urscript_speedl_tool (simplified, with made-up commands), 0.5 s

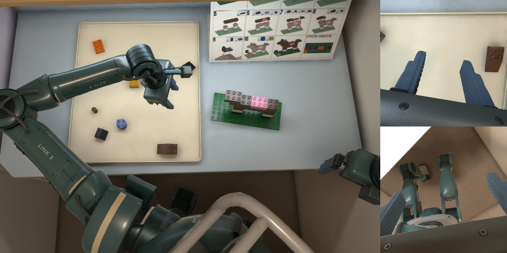R 318 652 69, 0 100 0, 89 0 -45, 110. L -54 886 338, 28 96 -5, -22 2 -97, 48. Base. Camera 1028, 0 96 27, 100 0 0

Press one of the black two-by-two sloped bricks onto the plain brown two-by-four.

right: speedl(in_tool([0.000, 0.000, 0.000, 0.00, 0.00, 0.00]), a=5)
right: rq_move(0)
left: speedl(in_tool([-0.236, 0.125, -0.011, -0.01, -0.31, 0.08]), a=5)
left: rq_move(145)
set_base([0.000, 0.000, 0.000])
